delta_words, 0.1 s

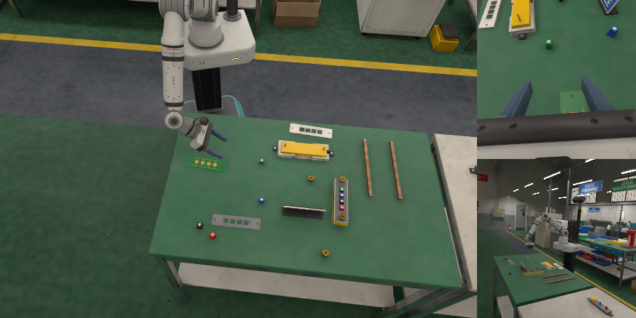R -58 1116 788, 76 64 -13, -17 0 -98, 72. Base. Camera 1206, 0 83 55, 100 0 0

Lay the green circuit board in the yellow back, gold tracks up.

R left 52 down 6 near 8 tipaway 0
